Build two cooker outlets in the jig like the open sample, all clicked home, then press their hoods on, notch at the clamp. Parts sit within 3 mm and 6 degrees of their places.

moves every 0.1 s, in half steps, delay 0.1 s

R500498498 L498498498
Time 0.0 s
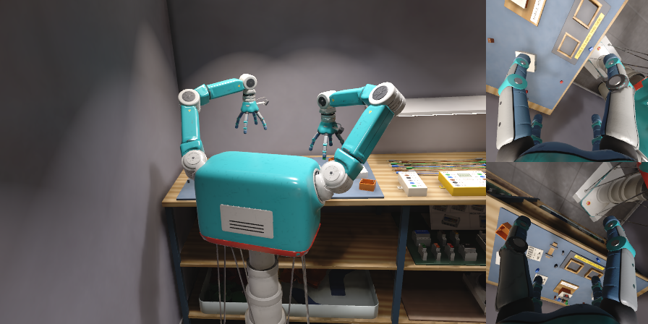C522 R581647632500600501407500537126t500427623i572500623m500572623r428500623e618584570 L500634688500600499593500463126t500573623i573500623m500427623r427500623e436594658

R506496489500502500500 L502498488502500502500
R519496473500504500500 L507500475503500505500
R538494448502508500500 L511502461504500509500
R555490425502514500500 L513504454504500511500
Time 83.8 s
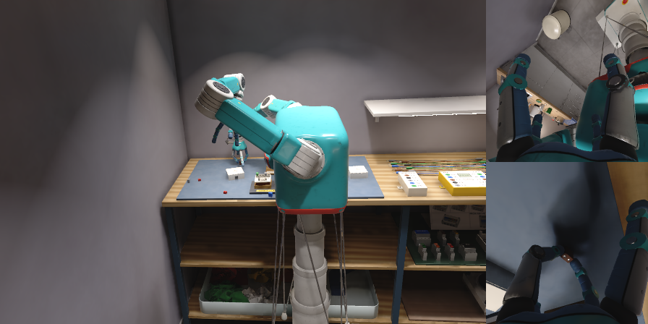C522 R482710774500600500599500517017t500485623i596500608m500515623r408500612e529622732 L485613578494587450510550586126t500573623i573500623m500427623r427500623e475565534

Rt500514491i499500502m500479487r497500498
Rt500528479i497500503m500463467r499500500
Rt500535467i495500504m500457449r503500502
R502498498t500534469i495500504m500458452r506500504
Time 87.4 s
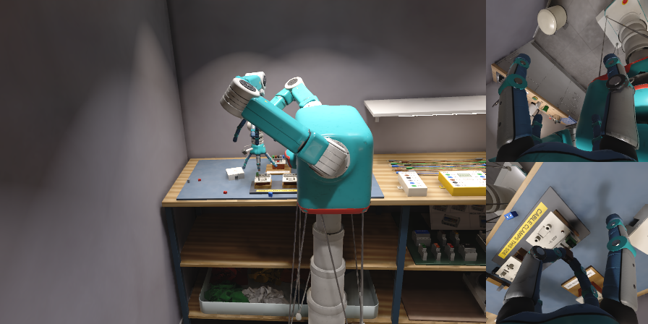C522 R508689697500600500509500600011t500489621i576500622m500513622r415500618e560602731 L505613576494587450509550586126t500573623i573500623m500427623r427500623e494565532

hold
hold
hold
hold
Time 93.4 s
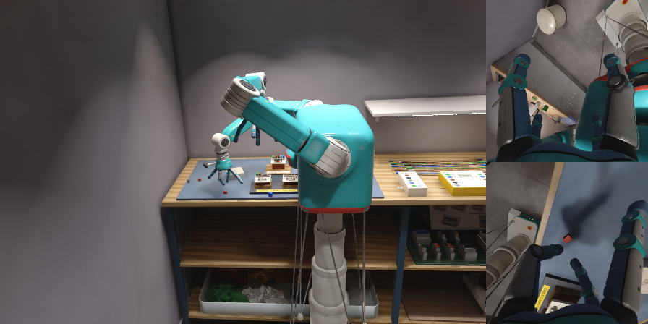C522 R464700681501600500550500587020t500483623i595500609m500517623r404500609e522620715 L505613576494587450510550586126t500573623i573500623m500427623r427500623e495565532

Ri502500498
hold
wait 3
R504498501
hold
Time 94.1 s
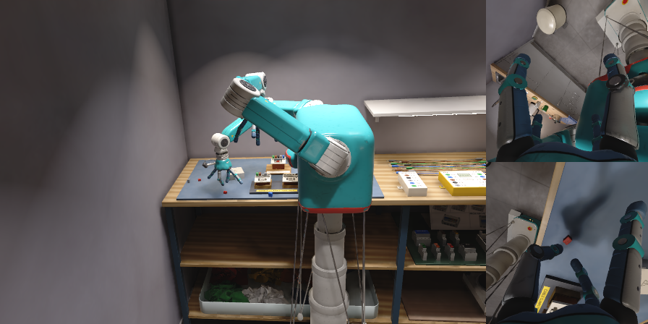C522 R464700681501600500549500587021t500483623i595500610m500517623r404500609e522621715 L505613576494587450510550586126t500573623i573500623m500427623r427500623e495565532

hold
hold
R496512499
R494528499500502502500
R496540497
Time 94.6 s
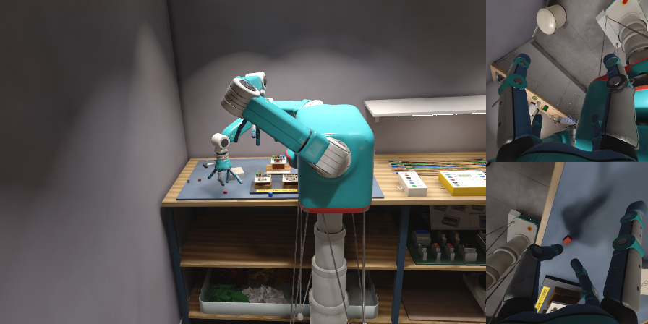C522 R463701681501600500549500587021t500483623i595500610m500517623r404500609e522621714 L505613576494587450510550586126t500573623i573500623m500427623r427500623e495565532

R500544498500502500500
R500536500
R500522500t500505500i502500498m500496500
R502510498m500495500
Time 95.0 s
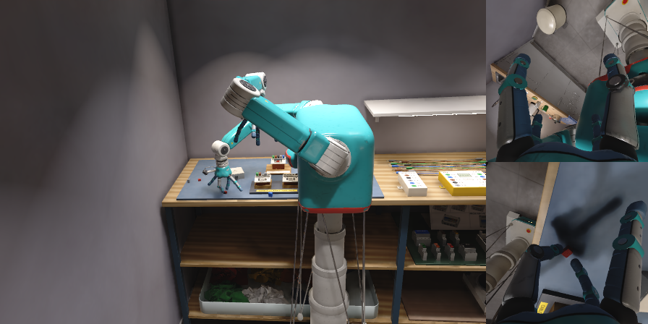C522 R463710681500600500551500586021t500483623i595500610m500517623r404500609e520627712 L505613576494587450510550586126t500573623i573500623m500427623r427500623e495565532

R502502500t500506500m500495500
Rt500506500m500494500
Rt500505500i502500498m500494500
Rt500501499m500498499
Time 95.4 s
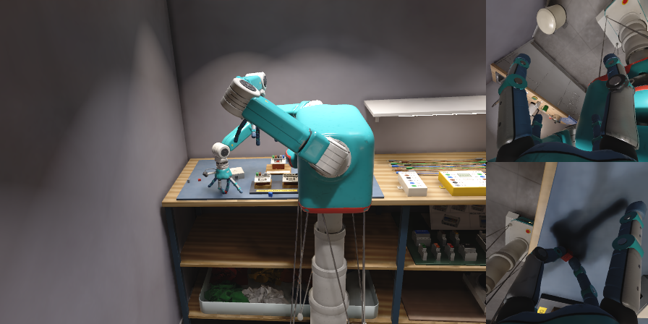C522 R463712681500600500551500586011t500489624i594500610m500513624r404500609e520628712 L505613576494587450510550586126t500573623i573500623m500427623r427500623e495565532

Rt500505497i501500499m500492495r501500501
R502496500t500509494i499500501m500486491r504500503
R502478498t500512493i496500503m500483490r505500504
R510458500500496500500i494500504r505500504
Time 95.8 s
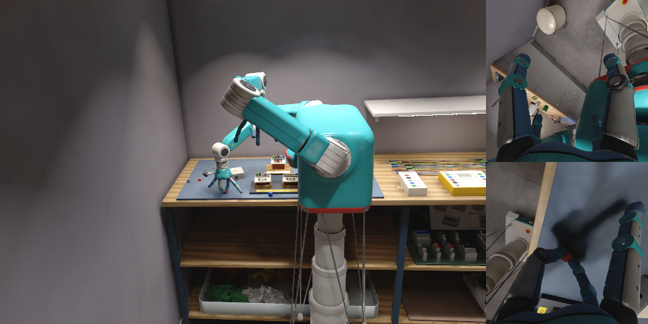C522 R463712681500600500551500586008t500490623i594500611m500511623r405500609e520628712 L505613576494587450510550586126t500573623i573500623m500427623r427500623e495565532

R540442503500488500500i494500505r505500504
R574438508500480500500i494500504r505500504
R598444510500474500500i494500504r506500504
R610458510500470500500r506500504e571450548
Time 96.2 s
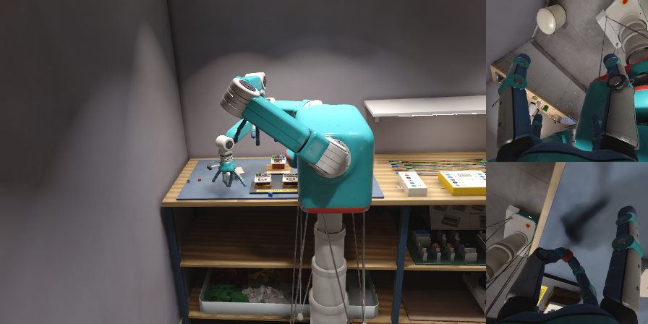C522 R471701681500600500543500590007t500490623i587500616m500511623r411500614e526620718 L504613576494587450510550586126t500573623i573500623m500427623r427500623e495565532

R616466511500466500500i495500503r506500504
R614470509500466500500i495500502r506500503
R608480510500472498500i496500502r506500503
R596488508498478498500i497500502r506500503
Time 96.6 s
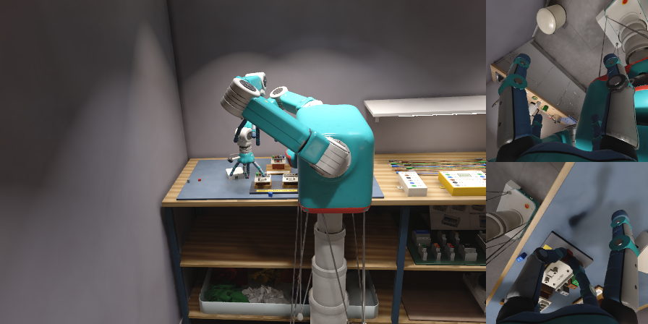C522 R495694683499600501521500598007t500490623i581500619m500510623r418500618e543610728 L505613576494587450510550586126t500573623i573500623m500427623r427500623e495565532

R568500504498484500500i496500502r505500502
R540510503500492500500
R516508501i499500500r502500501
R506502501500500498500i499500500
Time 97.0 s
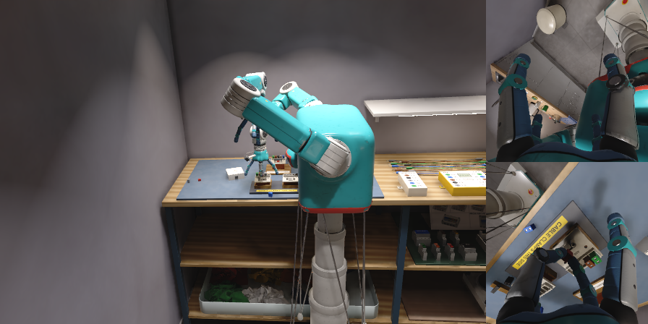C522 R510694684499600500508500600007t500490623i577500622m500510623r424500621e554607731 L505613576494587450510550586126t500573623i573500623m500427623r427500623e495565532

hold
hold
R498502500498500500500
R496508499496500497500
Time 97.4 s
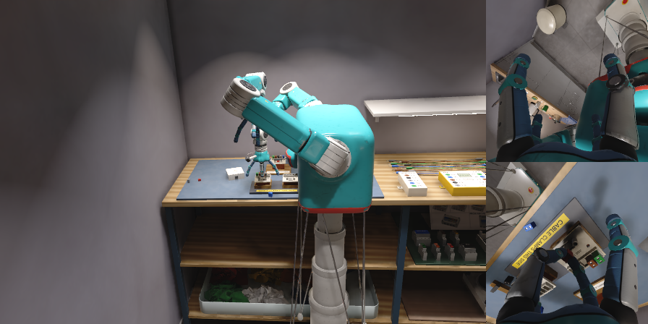C522 R511694685500600500508500600007t500490623i576500622m500510623r424500622e554607731 L505613576494587450510550586126t500573623i573500623m500427623r427500623e495565532

R498514500
R500518500
R502516500
R502512500
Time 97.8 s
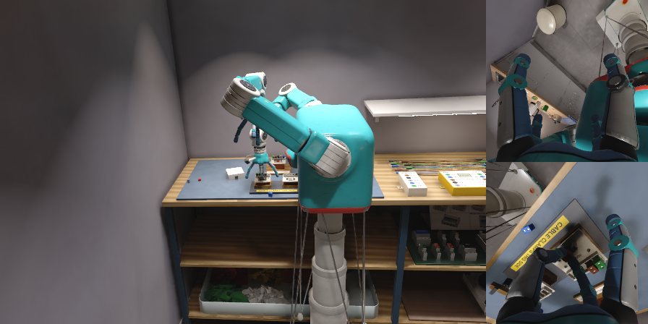C522 R510698684501600499508501600007t500490623i575500622m500510623r424500622e553609731 L505613576494587450510550586126t500573623i573500623m500427623r427500623e495565532

R502506500
R502500500500500502500
hold
hold
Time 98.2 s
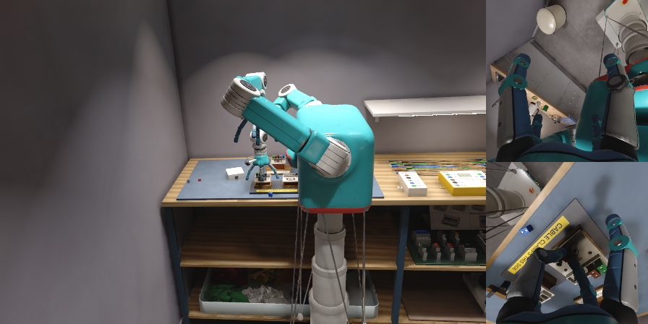C522 R510699685501600499508501600007t500490623i575500622m500510623r424500622e553610731 L505613576494587450510550586126t500573623i573500623m500427623r427500623e495565532

R500498500t500506497m500492496
R500496500t500501500m500499500
Rt500498500m500501500
Rt500497500m500502500
Rt500496499m500503499
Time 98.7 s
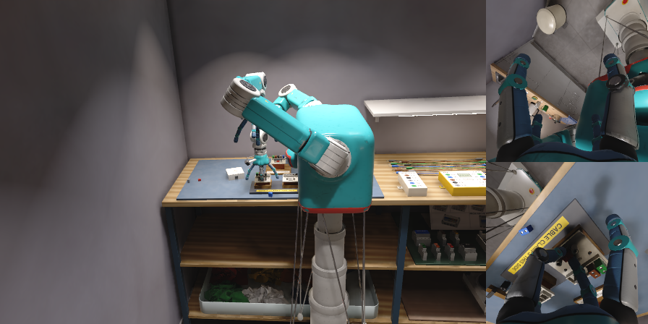C522 R510699685501600498508501600010t500488623i575500622m500512623r424500622e553609731 L505613576494587450510550586126t500573623i573500623m500427623r427500623e495565532

hold
Rt500498500i505500498m500502500r495500498
R502494500i513500493r487500493
R500476500i514500492m500501501r486500492
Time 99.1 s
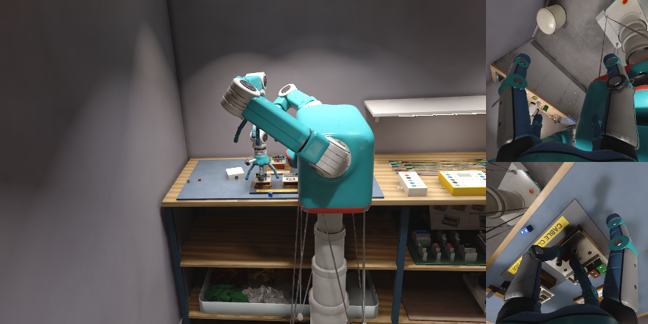C522 R510699685501600498508501600016t500485623i578500621m500514623r422500621e553609731 L505613576494587450510550586126t500573623i573500623m500427623r427500623e495565532

R491460506500498500500t500498500i511500493m500503500r489500493
R461460525500496500500i510500493r490500493
R428470548500494500500i507500494m500502500r493500494
R408490560500490500500i506500495
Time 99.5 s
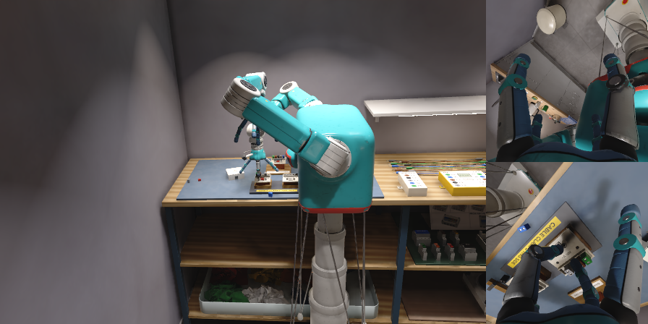C522 R504692689501600499506501600020t500483623i592500612m500517623r408500612e554606731 L505613576494587450510550586126t500573623i573500623m500427623r427500623e495565532

R399506563502488500500r497500497e454516487
R401516563502486500500e442518481
R401516563502486502500e441528479
R401516565502486502500
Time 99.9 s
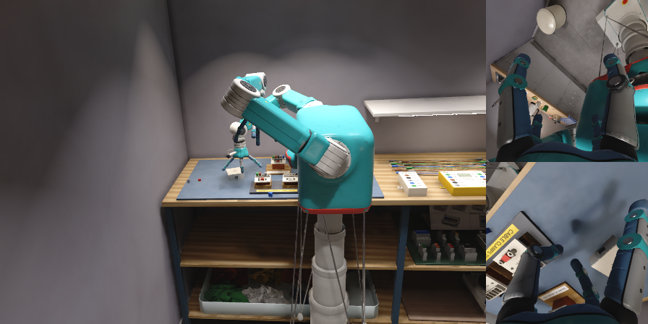C522 R483694703501600499497501600021t500483623i596500608m500517623r404500609e545609728 L505613576494587450510550586126t500573623i573500623m500427623r427500623e495565532

R404518566502488502500
R409516561502490502500
R419514554502492502500
R437508541502494502500
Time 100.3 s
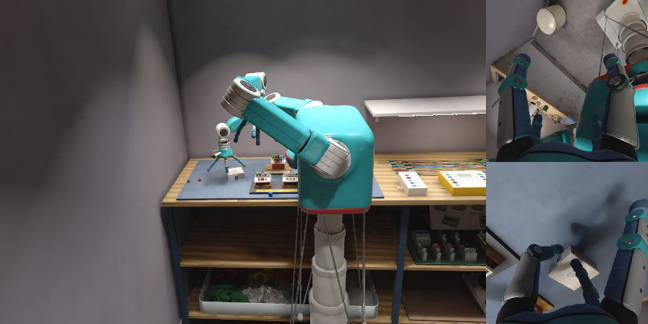C522 R463698716501600499489501599021t500483623i596500608m500517623r404500608e531617722 L505613576494587450510550586126t500573623i573500623m500427623r427500623e495565532

R460504529
R481500515502498500500
hold
hold
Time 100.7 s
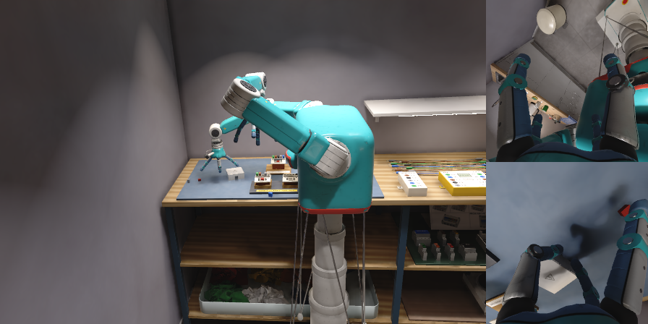C522 R455699721500600500486500599021t500483623i596500608m500517623r404500608e523622716 L505613576494587450510550586126t500573623i573500623m500427623r427500623e495565532

hold
B504500500
B516500500
B531500500
B543500500
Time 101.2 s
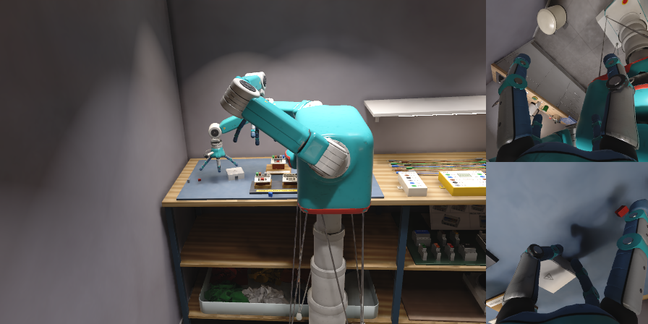C522 R453699722500600500486500599021t500483623i596500608m500517623r404500608e520622716 L503613576494587450509550586126t500573623i573500623m500427623r427500623e492565532

B549500500
B548500500
B539500500
B525500500
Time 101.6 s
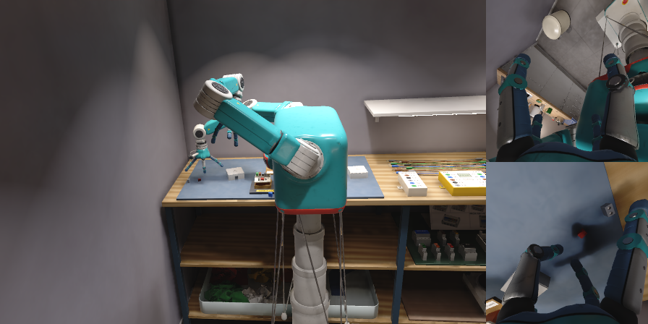C522 R432700724501600500486500599021t500483623i596500608m500517623r404500608e501622718 L481613579495587450510550586126t500573623i573500623m500427623r427500623e473565534

hold
hold
hold
hold
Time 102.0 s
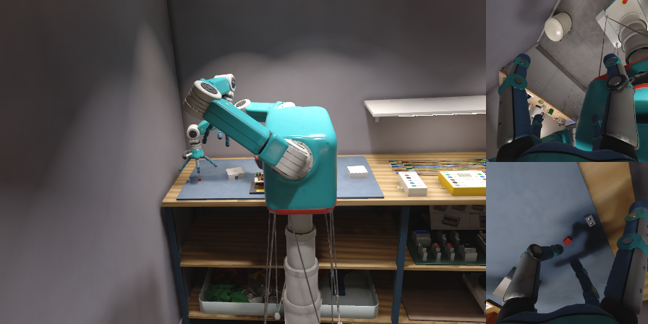C522 R426699724500600500486500599021t500483623i596500608m500517623r404500608e494622719 L476613579494587450510550586126t500573623i573500623m500427623r427500623e467565535

hold
hold
R504496501
hold
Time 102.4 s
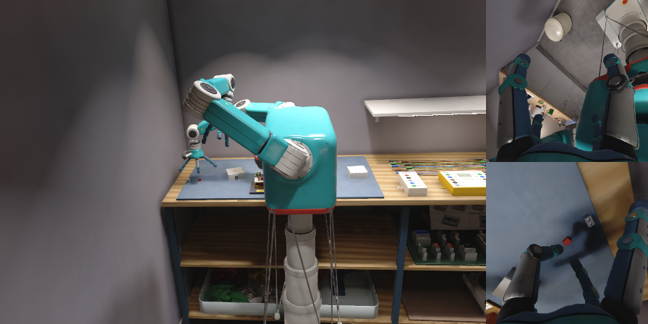C522 R426700725500600500486500599021t500483623i596500608m500517623r404500608e494622719 L475613579495587450510550586126t500573623i573500623m500427623r427500623e466565535

hold
hold
hold
hold
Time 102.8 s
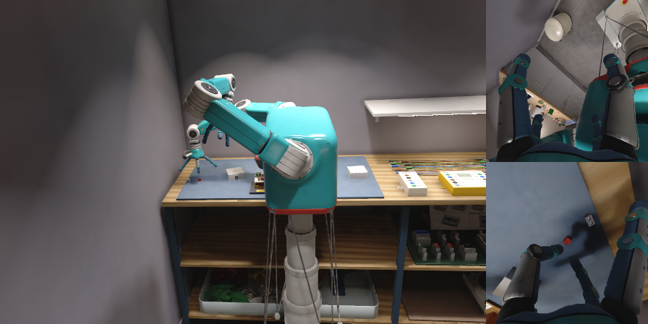C522 R426700725500600500486500599021t500483623i596500608m500517623r404500608e494622719 L476613579494587450510550586126t500573623i573500623m500427623r427500623e466565535

hold
hold
hold
R500514500500496500500
R498530498500492500500
